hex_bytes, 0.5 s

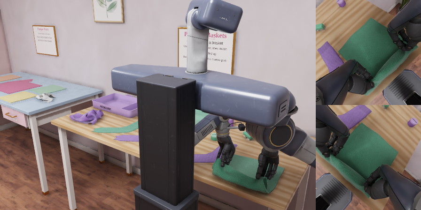R 413 690 1054, -38 83 -41, 39 54 75, 0, tips 14 42 123, 20 49 124, 4 56 125, -13 48 122, -27 50 109. L 289 689 1155, -32 83 -45, -65 -54 -53, 0, tips 17 -36 125, 21 -52 126, 5 -50 126, -12 -47 122, -28 -49 109. Base. Camera 751, -1 32 95, 100 2 0

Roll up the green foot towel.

7FF80F7F88568177FAFFF8008008008008008008008008008008008008008008007FB7F07F77B6819807FFF800800800800800800800800800800800800800800800800800800
